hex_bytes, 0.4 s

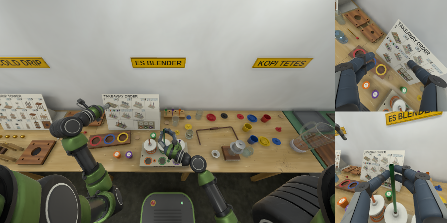R -21 610 334, -43 7 90, 90 -1 43, 5, tips 0 -9 146, 12 13 146, -12 13 147. L -364 530 414, -25 73 64, 77 -25 59, 71, tips 0 45 145, 12 -44 146, -12 -44 146. Base. Head 0 52. Camera 896, 0 78 62, 100 0 0

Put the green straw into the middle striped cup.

78D800802800800800FFF8008008008008008008008008008008008008008008006CD800800800800800800800800800800800800800800
